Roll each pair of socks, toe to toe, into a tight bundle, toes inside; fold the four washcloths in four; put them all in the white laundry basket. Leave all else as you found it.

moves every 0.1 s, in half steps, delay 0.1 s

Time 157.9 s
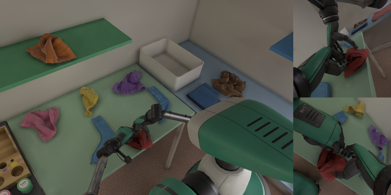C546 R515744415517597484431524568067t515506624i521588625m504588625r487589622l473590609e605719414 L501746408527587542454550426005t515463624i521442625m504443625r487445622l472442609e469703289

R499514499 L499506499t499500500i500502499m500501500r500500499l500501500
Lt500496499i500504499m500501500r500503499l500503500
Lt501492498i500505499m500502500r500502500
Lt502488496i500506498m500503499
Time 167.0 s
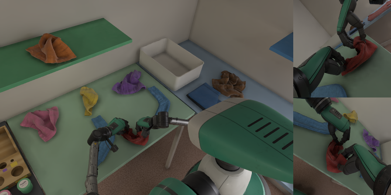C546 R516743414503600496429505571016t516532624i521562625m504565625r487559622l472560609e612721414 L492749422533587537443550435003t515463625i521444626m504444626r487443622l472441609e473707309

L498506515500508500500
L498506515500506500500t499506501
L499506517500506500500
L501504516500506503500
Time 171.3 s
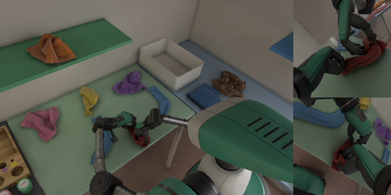C546 R517747408520595477436530570016t516532624i521562625m504565625r487558622l472560609e604721411 L501749430541587528428550452003t516462624i521444626m504444626r487443622l472441609e481704328

Lt500504501
Lt500505501i500501500r500501500l500501500
R500500497 L503502497t500498500i500503499m500502499r500507500l500506500
R504500493 L506502492t500493498i500505498m500503499
R506502489 L508502488l500505500
R508502488 L509502489
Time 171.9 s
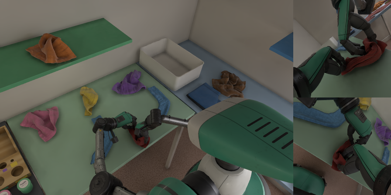C546 R518747407520595477436530570016t516532624i521562625m504565625r487558622l472560609e604722411 L502749429541587528428550452000t516460623i521447625m504446625r487448622l472446610e480705327

R508502488 L509500489499500499500t500498500
R509500489 L509500489t500499500
R507500490 L507500490t501500500i499501500r500501500l500501500
Lt500501500
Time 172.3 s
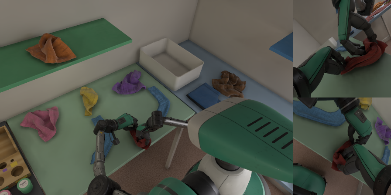C546 R519747405520595477436530570016t516532624i521562625m504565625r487558622l472560609e605722410 L504749427541587528428550451000t515458623i521447624m504447625r487450622l472448610e479706324

Lt500502500i500501500
Lm500499500
Lt500502501i501500500
Rt499500500
R501500499504500502500t499498501i500502501r500503500l500503500 Lt500500501
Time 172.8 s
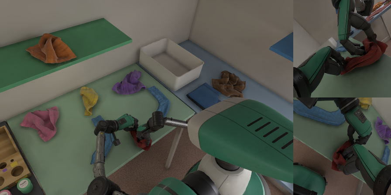C546 R520747404520595477436530570016t516532624i521562625m504565625r487558622l472560609e605723410 L504749426541587528428550451000t515459623i521447625m504446625r487451622l472449610e479706324

R501498499506502503500t500494501i500506501m500503501r500509500l500508500 Lt500501500i499501500
R500498500504502504500t500493500i500507500m500504500l500509500 Li499500500
R500498500504500504500m500503500r500508500l501508500 Lt500502500
R500498500504500504500t500495500i500507500m500504500r500506500l501507500 Lt500502501
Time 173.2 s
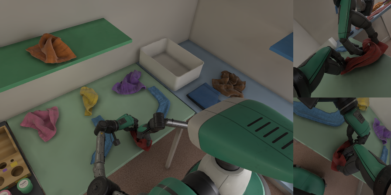C546 R520747404518596480436526572026t515526624i521567625m504568625r487566622l472568609e606723410 L504749426541587528428550451000t515459623i521447625m504446625r487451622l472449610e479706324

R500498500504500504500i499505500l500504500e508496506
R500498500506500503500t500496500i500505500m500505500r500505500l500505500 Li500501500
R500498500506500503500t500496500m500504500r500504500l500504500
R500498500504500504500t500495500i500503500m500504500r500505500l500504500
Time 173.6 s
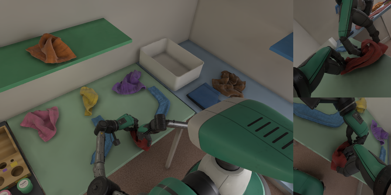C546 R519746404515598484435522573036t515522624i521573625m504572625r487572622l472575609e607722411 L504749426541587528428550451000t515459623i521447625m504446625r487451622l472449610e479706324

R500498500504500504500t500496500i500503500m500503500r500504500l500503500
R500498500505500506500t500496500i500504500m500504500r500504500l500504500 Lm500500501
R501496499505500506500t500496500i500504500m500504500r500504500l500504500 Lt500503501
R501494499504500504500t500496500i500504500m500504500r500504500l500504500 Ll501501500
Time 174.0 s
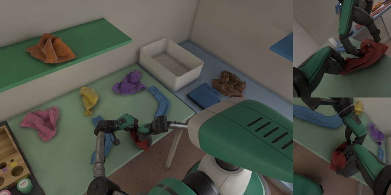C546 R519746405511599488434517573045t515517624i521577625m504577625r487578622l472580609e609722411 L504749426541587528428550451000t515459623i521447625m504446625r487451622l472449610e479706324

R500492500508500506500t500496500i500504500m500503500r500503500l500503500 Lt500502501m500501500r500501500
R501488499514500512500t500496500i500504500m500504500r500504500l500504500 L500500500
R503484497519500518500t500496500i500504500
R503482494521498519500t500496500i500504500m500504500r500504500l500503500 Lr500501500l500501500
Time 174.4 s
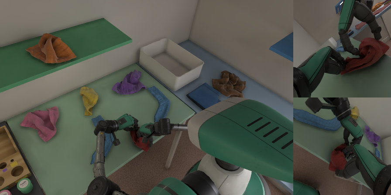C546 R519744405504600495433506574054t515512624i521582625m504582625r487582622l472585609e611723411 L504749426541587528428550451000t515459624i521447625m504447625r487452622l473450610e479706324

R506482495522498518500t500496500i500503500m500503500r500503500l500503500 Lm500501500
R506484495522498518500t500496500i500504500m500504500r500504500l501502500
R507490493521500519500t500496500m500504500r500504500l500503499
R510496488521500519500i500503500
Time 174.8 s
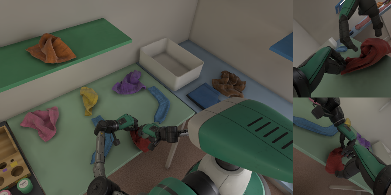C546 R520740404490599511433485573063t515507624i521586625m504586625r487587622l473588609e616723412 L504749426541587528428550451000t515459624i521447625m504447625r487453622l473451610e479706324

R515500484521500519500t500497500i500503500m500503500r500503500l500503499
R515504481521500519500l500503499e533500497
R515508481521500519500t500497500i500503500m500503500r500503500
R516508482521500519500l500502500
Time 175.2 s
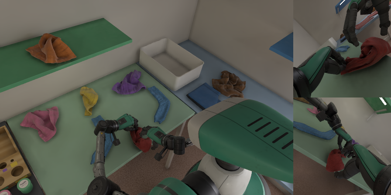C546 R522740401476593526437464569070t515504624i521589625m504589625r487590622l472592608e623723410 L504749426541587528428550451000t515459624i521447625m504448625r487453622l473451610e479706324

R516508482521500519500t500497500i500503500m500503500r500503500l500502499
R516506482522500521500
R513506485518500516500i500501500m500501500l500501500
R507504493510500507500 Li500501500
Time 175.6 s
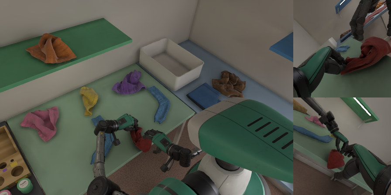C546 R525741398462584540443445561076t515501625i521592625m504592625r487593622l472594607e630724408 L504749426541587528428550451000t515459624i521447625m504448625r487453622l473451610e479706324

R501502499
Lt500501500
hold
R497500500501504501500
R493500498504512504500
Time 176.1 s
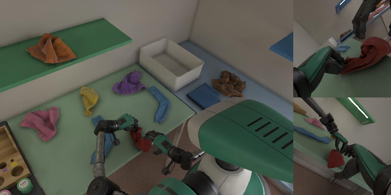C546 R526741397461582542444443560076t515501625i521592625m504592625r487593622l472594607e631724407 L504749426541587528428550451000t515459624i521447625m504448625r487453622l473451610e479706324

R487502498508518506500
R483504497508520506500
R486504497508520506500e458520476
R487504498508520506500e460516477
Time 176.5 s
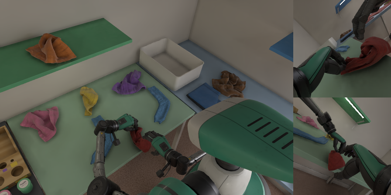C546 R523742397463578550454438563076t515501625i521592625m504592625r487593622l472594607e626728403 L504749426541587528428550451000t515459624i521447625m504448625r487453622l473451610e479706324

R489504500508518506500t500501500i500498500r500498500l500499501
R491504503506512503500t501506500i500495500m500498500
R494502505503506500500t500504500i500497500m500496500r500496500l500497501
R494502508503504500500t500504500i500497500m500498500l500498501
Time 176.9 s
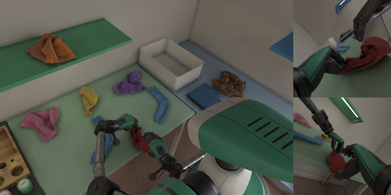C546 R521743397467574558464433565073t515503625i521590625m504592625r487592622l472593608e619731398 L504749426541587528428550451000t515459624i521447625m504448625r487453622l473451610e479706324

R497500508t500501500i500498500m500499500r500499500l500497501
R496500507501504501500t500502500i500497500m500499500r500498500
R496500507501504501500t500506500i500495500m500498500r500493500l500494500
R496502507501504501500t500502500i500498500m500496500r500496500l500498500
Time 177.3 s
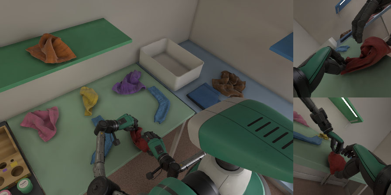C546 R520743399468573560466432565067t515506624i521587625m504589625r487589622l472589609e617731398 L504749426541587528428550451000t515459624i521447625m504448625r487453622l473451610e479706324

R497502508501504501500t500503500i500497500m500498500r500494500l500495500
R497502508503504500500i500499500r500499500l500499500
R496500507503504500500t500503500i500497500m500495500r500498500l500498500
R497500506501504501500t500504500i500497500m500498500r500496500l500497500
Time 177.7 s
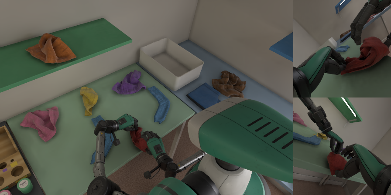C546 R519743401469572562469430565060t515510625i521583625m504587625r487583622l472584609e616732397 L504749426541587528428550451000t515459624i521447625m504448625r487453622l473451610e479706324

R498502504501502501500t500501500i500498500r500498500l500498500
Rt500503500i500497500m500495500r500497500l500498500
R499502501t500503500m500498500r500496500l500497500
R499502499t501509499i500495500m500497500l500496500
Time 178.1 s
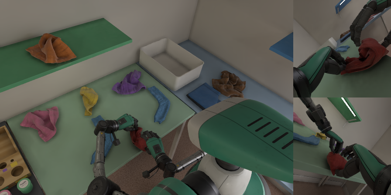C546 R519744402470571564470430564054t515512625i521580625m504583625r487580622l472582609e616732397 L504749426541587528428550451000t515459624i521447625m504448625r487453622l473451610e479706324

R499502499t501515498i500492499m500496499r500496500l500496500
Rt501514498i500492499m500495499r500497500l500496500
R501502499t500511498i500493499m500494499r500495500l500496500
R501502499t500507499i500494500m500494500r500494500l500495500
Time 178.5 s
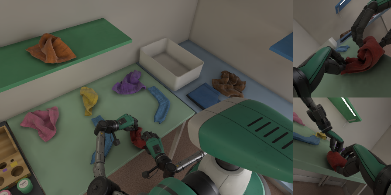C546 R519744402470571564470430564034t516526623i521572624m504578625r487575622l472577609e615732397 L504749426541587528428550451000t515459624i521447625m504448625r487453622l473451610e479706324

R500502497t500506499i500494500m500495500r500495500l500495500
R500502497t500505499i500495500m500496500r500496500l500495500
Rt500505499i500495499m500496499r500496500l500495500
R500502500t500504500m500496500r500496500l500496500
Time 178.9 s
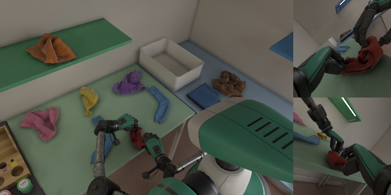C546 R519745401470571564470430564020t516533622i521566624m504571624r487569622l472571609e616732397 L504749426541587528428550451000t515459624i521447625m504448625r487453622l473451610e479706324

R500504500t500504500i500496500m500496500r500496500l500496500
R500504497m500497500r500497500
Rt500504499i500496500m500497500r500497500l500497500
R501502499t501505499i500495499m500496500r500496500l500497500
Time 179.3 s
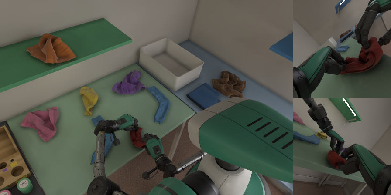C546 R519745401470571564470430564012t516537622i521562624m504567624r487564622l472566609e616732396 L504749426541587528428550451000t515459624i521447625m504448625r487453622l473451610e479706324

Rl500497500
R501502499t501505499i499495499m500497500r500497500l501497500
Rm500497500r500498500
R499502499t501505499i499495499r500498500l500498500
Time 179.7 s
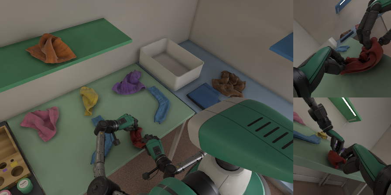C546 R519746401470571564470430564008t516539622i521560624m504564624r487560622l472562609e616732396 L504749426541587528428550451000t515459624i521447625m504448625r487453622l473451610e479706324

R499502499t501506498i500494498m500497499r500498500l500498500
Rr500498500l500498500
Rt501507498l500498500
hold
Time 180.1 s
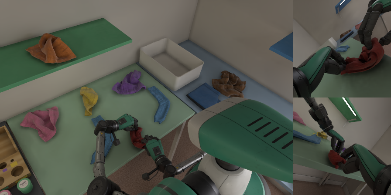C546 R519746400470571564470430564006t515539622i521560624m504561624r487557622l472559609e616732396 L504749426541587528428550451000t515459624i521447625m504448625r487453622l473451610e479706324

Rm500498500
Ri500494499r500499500
hold
Rt501507498i500493498m500497499l500499500
Rt501508498i499492498r500499500
hold
Rr500499500l500499500
Rt501509497i500492497m500497499r500498500l500498500
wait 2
R500494503492500497500
R498488504482500492500
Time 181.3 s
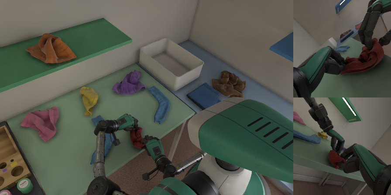C546 R519746400470572563470430565005t515539623i521559625m504559624r487554622l472556609e616732396 L504749426541587528428550451000t515459624i521447625m504448625r487453622l473451610e479706324

R497484506476500489500e491498505
R497482506475500488500
R497482508478500488500i499492498
R497482508478500488500
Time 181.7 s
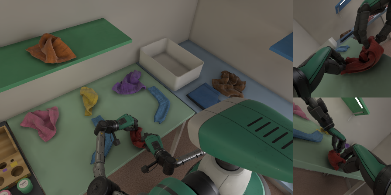C546 R519743401477583550465445576005t515539623i521559625m504559624r487554622l472556609e614732397 L504749426541587528428550451000t515459624i521447625m504448625r487453622l473451610e479706324

R495484510473500489500
R494486511472500488500t501510496m500497499
R494486514471500486500r500499500
R492486515471500486500
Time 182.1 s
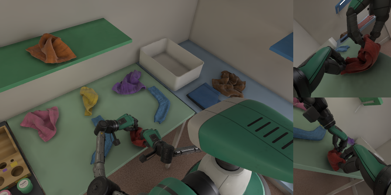C546 R518741403485593533461464585004t515539623i521558626m504559624r487554622l472556609e611732396 L504749426541587528428550451000t515459624i521447625m504448625r487453622l473451610e479706324

R494486517471500486500t501510497i500492497e472494505
R495486515471500486500
R494486514471500486500
R494488514472500488500l500499500
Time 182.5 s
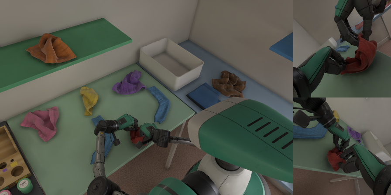C546 R517738405496599511458488590004t515539623i522558625m504558624r487553622l472556609e605731396 L504749426541587528428550451000t515459624i521447625m504448625r487453622l473451610e479706324

R495492510482500492500i499492497
hold
hold
hold
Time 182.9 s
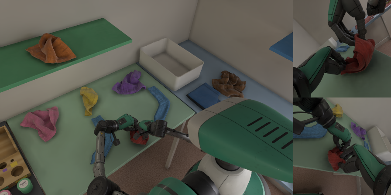C546 R516737407500600500458500591004t515539623i521557625m504558624r487553622l472555609e600731395 L504749426541587528428550451000t515459624i521447625m504448625r487453622l473451610e479706324

R497502503499500501500
R493506507497500500500
R490508507496500498500
R490506507
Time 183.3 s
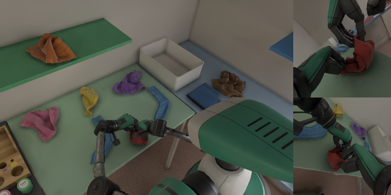C546 R515738407501600499458501591004t515539623i521557625m504558624r487553622l472555609e600731395 L504749426541587528428550451000t515459624i521447625m504448625r487453622l473451610e479706324

R491506505497500500500
R493506507497500500500 L500498500
R494504505496498498500 L493490498
R497502506496498498500 L487482498
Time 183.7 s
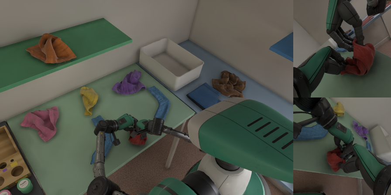C546 R514739409501600497458504591004t515539623i521557625m504558624r487553622l472555609e599730395 L504749426541587528428550451000t515460624i521447625m504448625r487453622l473451610e479706324

R498500504494498497500 L483476499
R497500503494498497500 L483476499t500502501i500497500m500497500r501494500l500493500
R498500504494498497500e495492510 L482476498
R498500504493500498500e498490518 L482476495t500502500i500496500m500496500r500490500l499489501
